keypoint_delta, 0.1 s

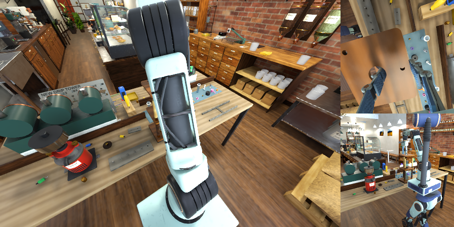R -73 314 590, 0 100 0, -50 0 87, 61. Base. Head -32 45. Camera 723, 0 71 71, 100 0 0

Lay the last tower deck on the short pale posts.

R497503503496501509506501491 B500500500
